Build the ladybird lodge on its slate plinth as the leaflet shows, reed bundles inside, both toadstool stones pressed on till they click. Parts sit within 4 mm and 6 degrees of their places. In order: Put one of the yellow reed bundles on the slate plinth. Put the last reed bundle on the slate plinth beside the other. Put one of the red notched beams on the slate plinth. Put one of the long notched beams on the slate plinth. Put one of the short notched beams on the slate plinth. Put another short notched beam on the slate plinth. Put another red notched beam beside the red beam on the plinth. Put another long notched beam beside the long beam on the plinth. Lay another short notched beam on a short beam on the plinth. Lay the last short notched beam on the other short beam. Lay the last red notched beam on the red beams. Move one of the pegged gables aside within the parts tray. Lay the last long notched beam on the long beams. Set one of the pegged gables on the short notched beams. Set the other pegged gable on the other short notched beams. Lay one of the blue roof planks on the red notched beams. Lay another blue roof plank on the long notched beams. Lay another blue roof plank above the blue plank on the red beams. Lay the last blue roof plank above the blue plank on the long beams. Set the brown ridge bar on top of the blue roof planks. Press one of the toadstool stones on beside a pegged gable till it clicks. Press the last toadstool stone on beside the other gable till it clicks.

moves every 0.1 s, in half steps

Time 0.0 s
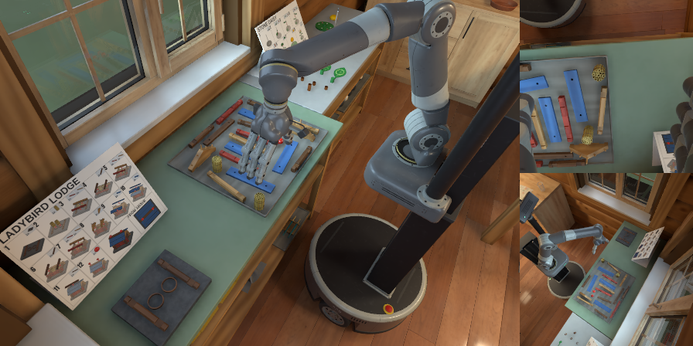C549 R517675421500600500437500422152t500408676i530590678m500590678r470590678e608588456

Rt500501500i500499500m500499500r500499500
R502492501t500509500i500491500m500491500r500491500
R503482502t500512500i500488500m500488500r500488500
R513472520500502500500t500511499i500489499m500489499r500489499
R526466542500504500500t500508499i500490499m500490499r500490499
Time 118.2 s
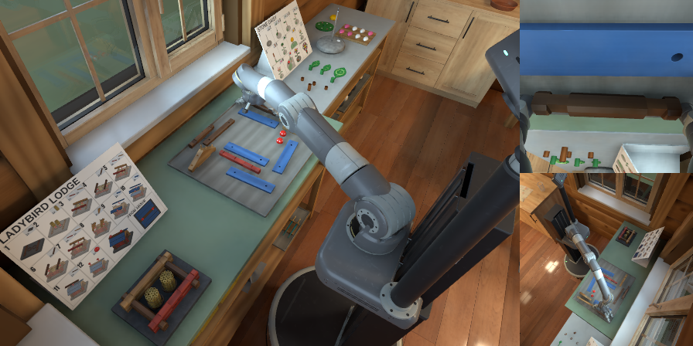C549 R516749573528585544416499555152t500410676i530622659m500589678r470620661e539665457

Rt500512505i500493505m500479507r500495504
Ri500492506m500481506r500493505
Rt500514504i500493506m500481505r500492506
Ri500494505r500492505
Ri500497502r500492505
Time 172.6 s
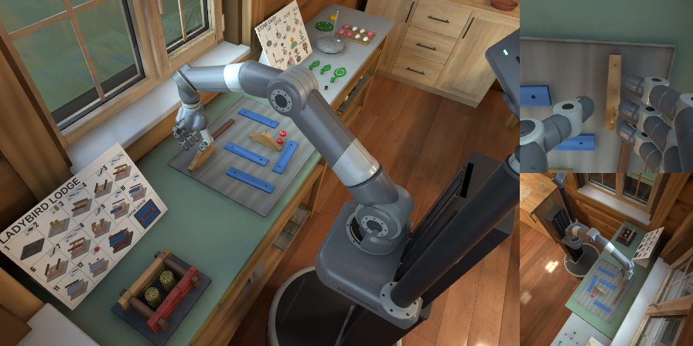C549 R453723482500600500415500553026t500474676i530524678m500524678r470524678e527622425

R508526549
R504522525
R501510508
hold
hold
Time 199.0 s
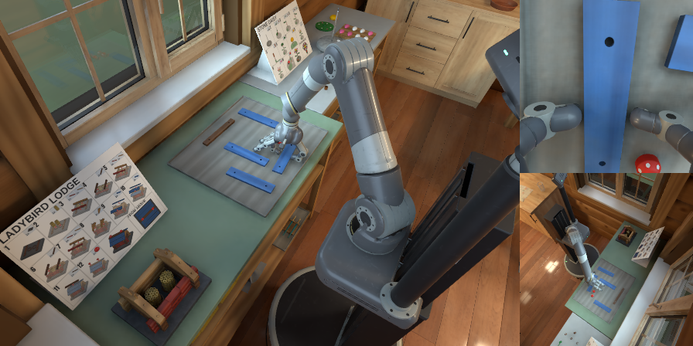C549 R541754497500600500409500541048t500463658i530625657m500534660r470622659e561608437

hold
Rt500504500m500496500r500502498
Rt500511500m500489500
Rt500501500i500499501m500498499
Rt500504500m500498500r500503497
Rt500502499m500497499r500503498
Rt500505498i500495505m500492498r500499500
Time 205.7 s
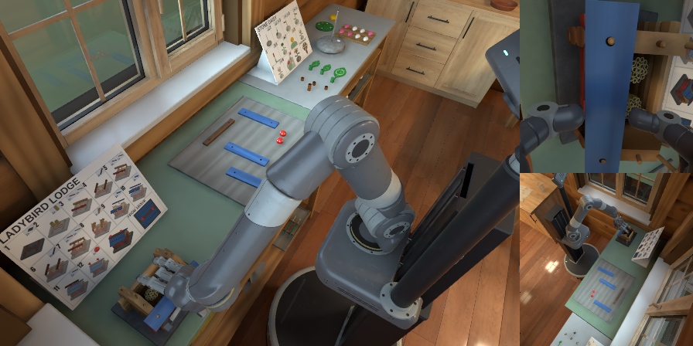C549 R455728339455585527427448544045t500465658i530600674m500533660r470601674e541596359

Ri500516490r500516490
Rt500499500i500515489r500513490
Ri500512491r500512491
Ri500509493
Rr500505496
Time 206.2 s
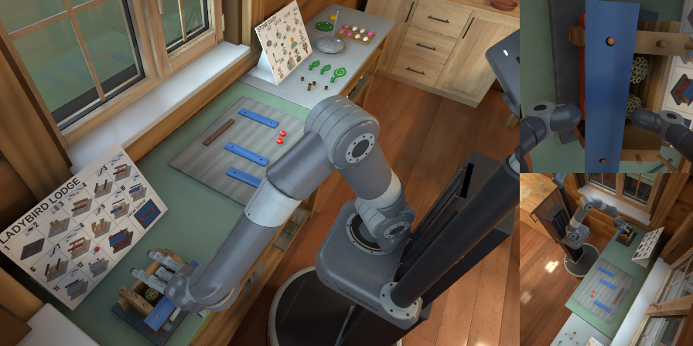C549 R455728339455585527427448544049t500463659i530623658m500535661r470622659e541596359

Rm500499500r500502498
R504490498t500500499m500499499r500501499
R511480496
R515470506m500500499r500503497
R518470523
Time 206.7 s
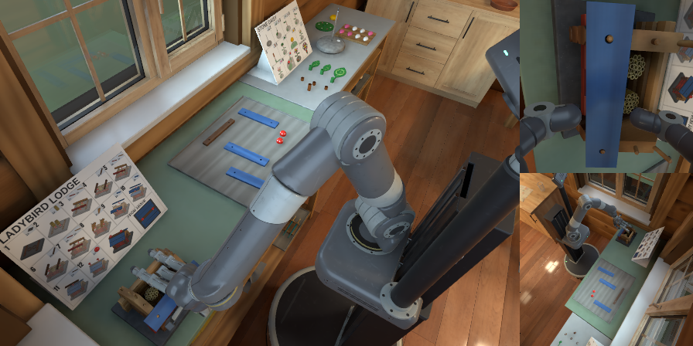C549 R457724339455585527427448544048t500463658i530625657m500534660r470622659e544594361

R523472555497506500500
R529478587493510500500
R534484614490514500500
R537490631488518499500
R536496635487522500500
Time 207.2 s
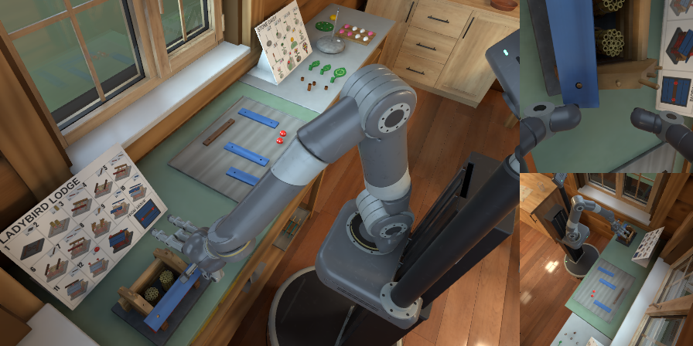C549 R464719361457587525431450553048t500463658i530625657m500535660r470622659e557586371

R536500638486524499500
R538502636486524499500
R536502635486524499500
R532504630486524499500
R530506623487526500500
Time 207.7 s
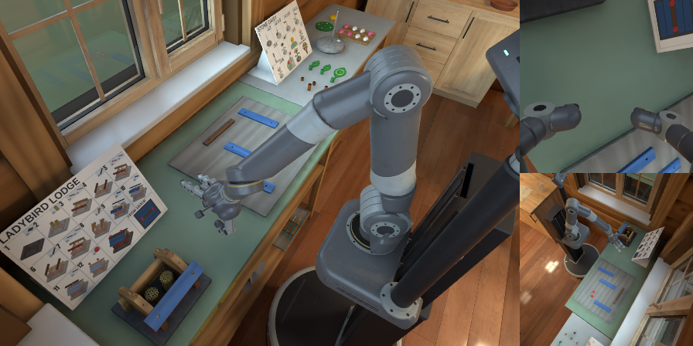C549 R474719401463591521447461575048t500463658i530625657m500535660r470622659e566584381

R529506617488526499500
R529506614488524499500e496504529
R529506617488526499500e490506527
R531508621487528498500e484510535
R532508630486530499500e481512548
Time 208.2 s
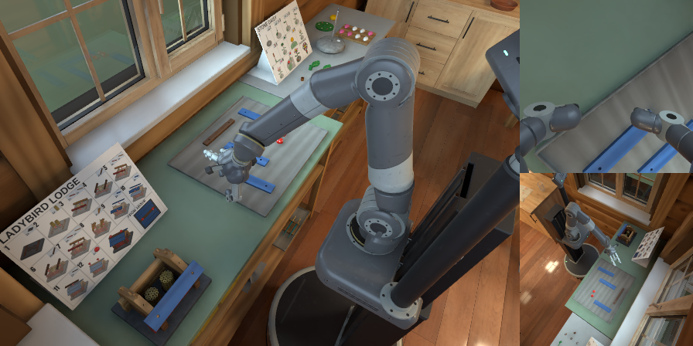C549 R483721434470593519468471590048t500463658i530625657m500535660r470622659e565585390

R532510634486530499500e480518560
R532512637487530498500e481522568
R533514635487532498500
R535514636490532497500
R535514636490532497500
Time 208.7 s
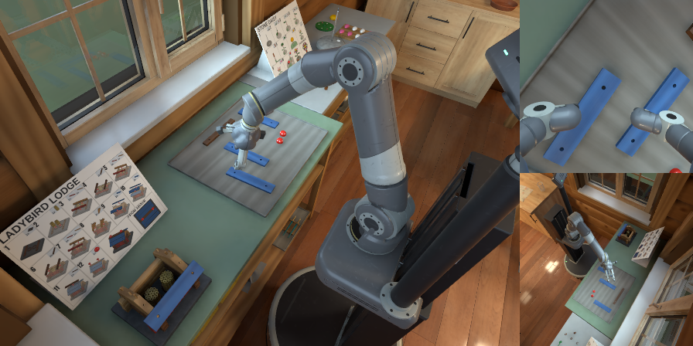C549 R492725471476596514496485599048t500463658i530625657m500535660r470622659e559592409

R533516635490532497500
R533516635490530497500
R532516637492530497500
R532518637492530497500
R533520635492528497500
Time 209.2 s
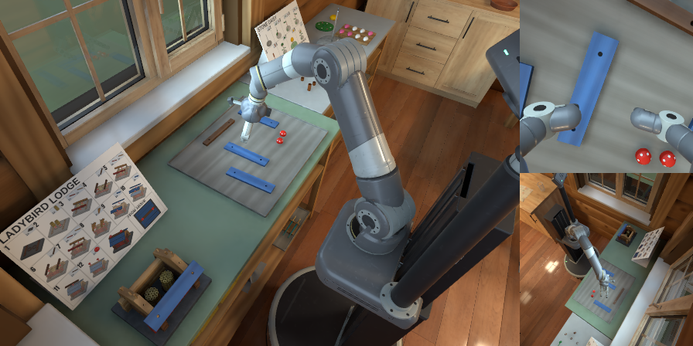C549 R501729509483598509525495597048t500463658i530625657m500535660r470622659e552607431

R533522635495526496500
R530524630497524498500
R528524616497520498500
R526522605497516498500
R521520591498514499500
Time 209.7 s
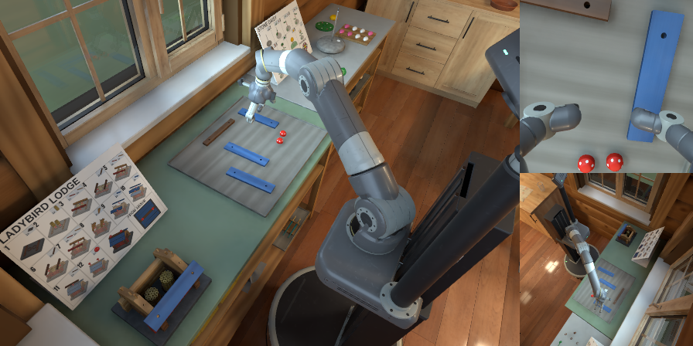C549 R508735540488599506543500590048t500463658i530625657m500535660r470622659e550632452

R517522578501512498500
R512522564501510498500
R509522544
R505520526
hold
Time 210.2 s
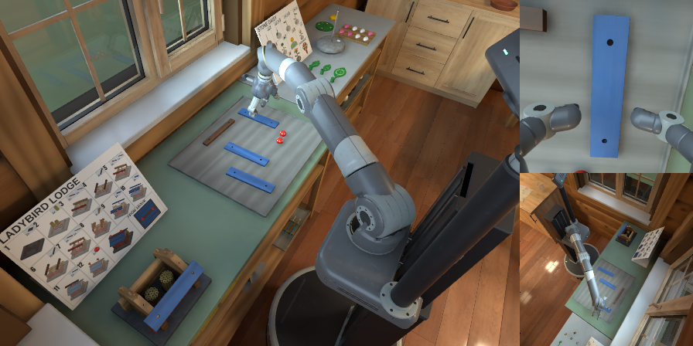C549 R512741557490599505550500586048t500463658i530625657m500535660r470622659e551654462

R500500503
hold
hold
R498510499
R498524499
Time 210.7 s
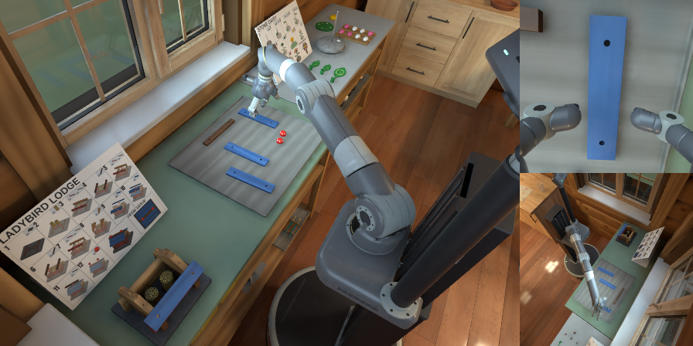C549 R512743558490599506550500586048t500463658i530625657m500535660r470622659e551654462

R498540499
R497548500
R498542499
R500528500502500501500
hold
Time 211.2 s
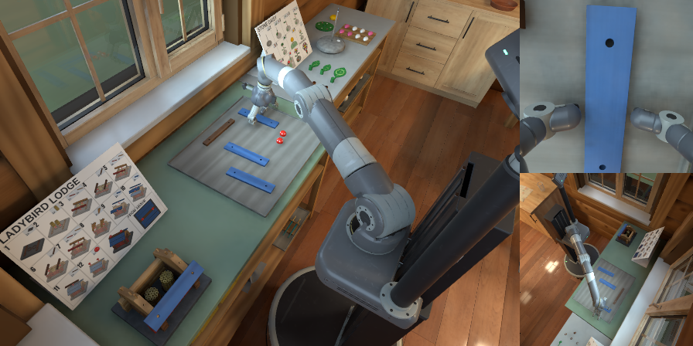C549 R512753557490599506550500586048t500463658i530625657m500535660r470622659e551659463

R500502500
hold
Rt500504500m500496500r500502498
Rt500512500m500489500
Rt500501500m500498499
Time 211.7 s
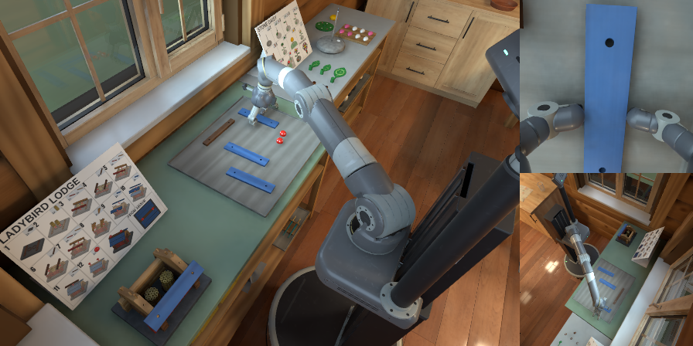C549 R512753557490599506550500586038t500468658i530625657m500529660r470621660e551659463

Rt500499500m500498500r500503497
Rt500502499m500497498r500503497
Rt500506499i500496503m500493498r500499500
R500500500t500508498i500492507m500490497r500495504
Ri500492506m500491497r500493505
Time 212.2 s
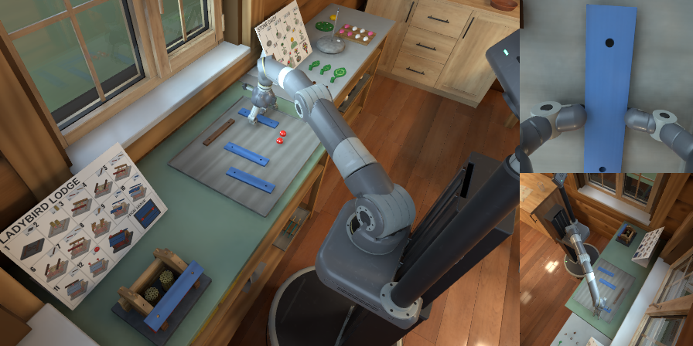C549 R512753558490599507550499586035t500469658i530620661m500527659r470617664e551659463

Rt500504499i500492506m500495499r500494504
Rt500503499i500494505m500497499r500498502
Ri500493504
R498504496i500495503m500496499r500501500
R496496495496502502500i500498501
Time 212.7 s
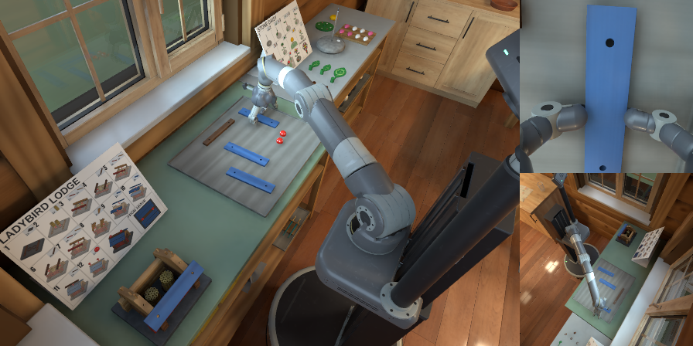C549 R512753558490599507550499586035t500469658i530612667m500528659r470615665e551659463

R496484492i500495503
R496466492t500504498m500494498r500498502
R496450489t500505498i500493504m500493498r500495503
R486448469498498499500t500506498i500495503r500495504
R475454441497494498500i500495503m500492497r500495503
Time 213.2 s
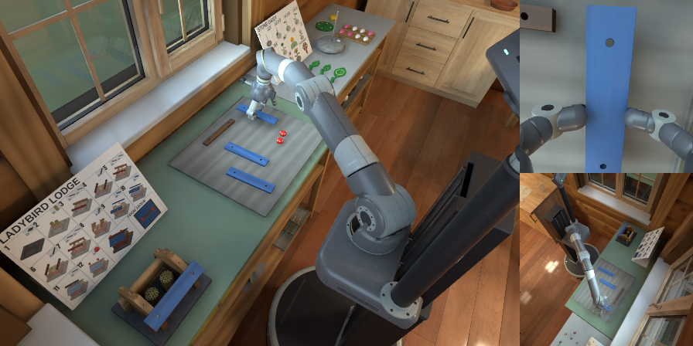C549 R511744554489599505550501586035t500470658i530606671m500528660r470611668e550650460

R459456411496486495500t500507498i500494503m500490496r500494503
R449458391495480494500i500494503r500497502
R443464379494478491500i500494503m500489496r500494503
R443470377493476490500i500495503r500493504
R441472375492474491500t500507497r500495503e477444440
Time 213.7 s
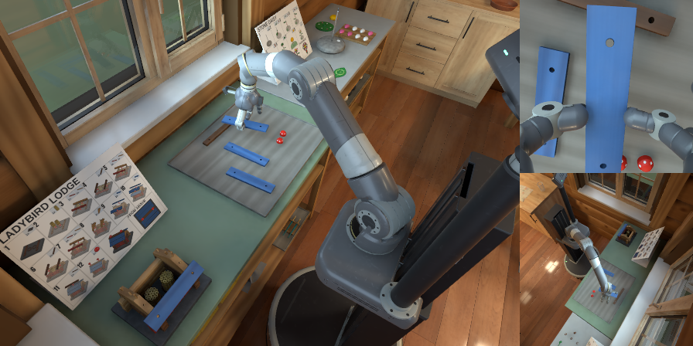C549 R496733521495600500532502595034t500470658i530597675m500528660r470602673e542626443

R443474377492472491500r500495503e481452446
R444476375490470490500
R440478374490468490500i500499500r500498501
R440480374487468490500
R441482375487468490500
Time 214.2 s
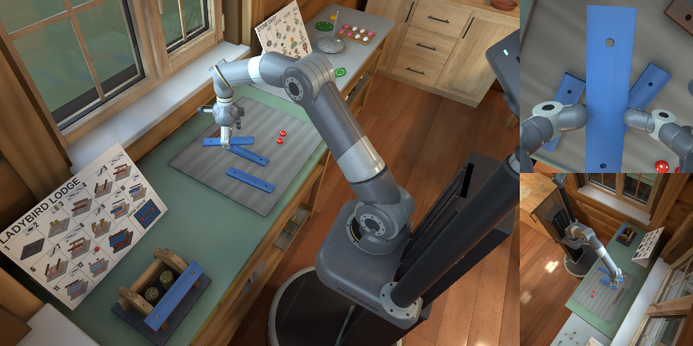C549 R480726487504600491504508600034t500470658i530595676m500528660r470599675e537615427

R441484375486468492500
R440484374485466494500
R441484375485466494500
R441486375485466494500
R440486377485466494500
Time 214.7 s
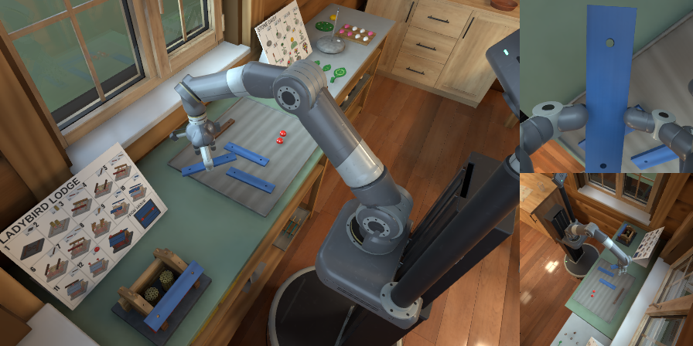C549 R464722452515597482473521594034t500470658i530595676m500528660r470599675e530613416

R440488377484468495500
R440488374482468497500
R441490375482468497500
R442492374482470497500
R441492375483472500500
